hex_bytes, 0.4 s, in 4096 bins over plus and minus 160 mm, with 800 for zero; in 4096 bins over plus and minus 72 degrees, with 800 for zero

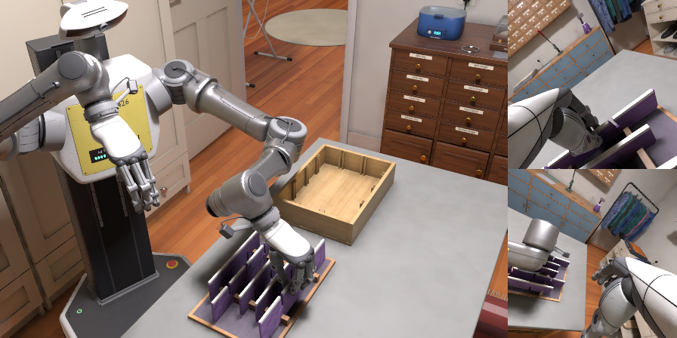R -252 584 831, 0 100 0, 60 0 -80, 104, tips 9 -10 133, 25 112 135, 7 113 135, -11 113 131. L 52 821 785, 3 100 -2, -85 4 53, 2, tips 17 -39 135, 25 -58 136, 6 -58 136, -11 -58 132. Base. Camera 893, -2 55 83, 100 3 0

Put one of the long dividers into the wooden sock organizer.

7F980280180080080000080080080080080080080080080080080080074A800499800800800FF78177487B17F08687D18018387EB7FF82A7F5800800800
